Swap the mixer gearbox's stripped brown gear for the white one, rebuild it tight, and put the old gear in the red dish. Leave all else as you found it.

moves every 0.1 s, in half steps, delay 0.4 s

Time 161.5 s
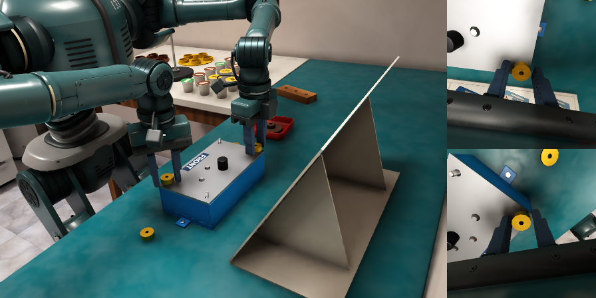C530 R466603407500600500409500459034e418536351 L513603435500600500553500585034e525537508

R501500502502388499500 L500500500500392500500
R500500500501388498500e500496500 L500500500500392500500e498492501
R500500500501388498500 L500500500500390500500
R500500500501388498500 L500500500500390500500
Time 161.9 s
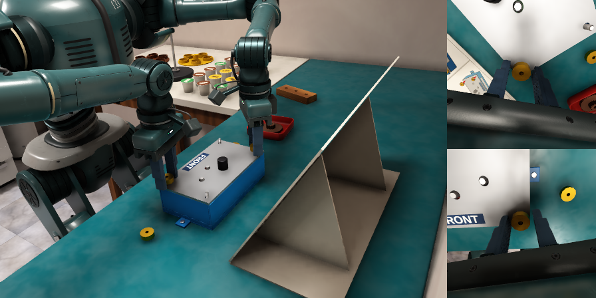C530 R466603407500600500470500405034e418535352 L513603435500600500476500597034e525537508

R500500500502388499500e503494503 L500500500500392500500
R500500500500388500500 L500500500500392500500
R500500500500388500500 L500498500500392500500
R500500500502386499500 L500500500500392500500
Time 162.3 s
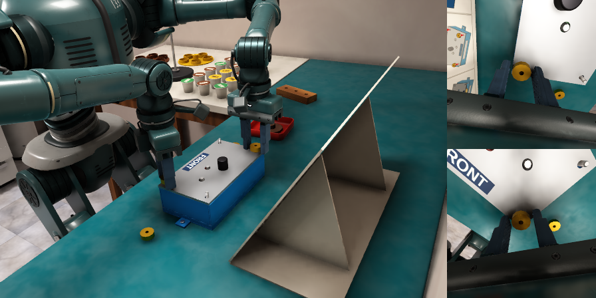C530 R466603408500600500550500414034e418534351 L513603435500600500413500550034e524536508

R500500500502386499500 L500500500500390500500e499496496
R500500500501388498500 L500500500500390500500
R500500500501388498500e498492499 L500500500500392500500
R500500500502388499500 L500500500500392500500
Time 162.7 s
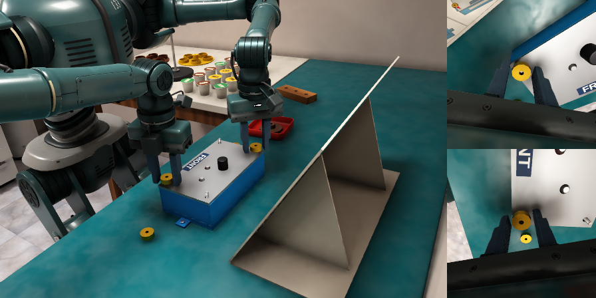C530 R466603408500600500598500479034e418534352 L513603435500600500404500472034e524537508

R500498500500388500500 L500500500500390500500
R500500500500388500500 L500500500500390500500
R500500500502388499500e500496500 L500500500500392500500e499494498
R500500500502388499500 L500500500500392500500
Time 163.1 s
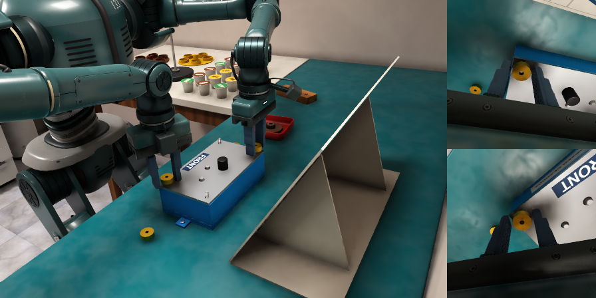C530 R466603407500600500581500559034e418533352 L513603435500600500454500411034e524537508

R500500500501388498500 L500500500500392500500
R500502500501390498500 L500500500500394500500
R500500500500410500500 L500500500500414500500
R500500500500440500487e502492501 L500500500500442500487
